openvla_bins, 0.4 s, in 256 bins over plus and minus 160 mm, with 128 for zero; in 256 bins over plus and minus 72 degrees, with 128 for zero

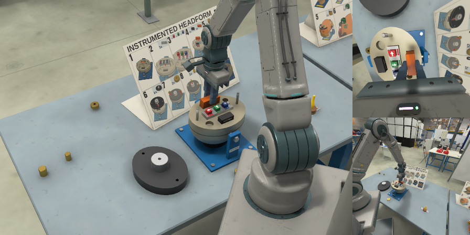R 107 -63 1461, -3 76 65, -52 -57 64, 21. Base. Camera 1079, 1 -75 -66

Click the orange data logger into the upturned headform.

127 134 132 130 130 126 0 128 128 128
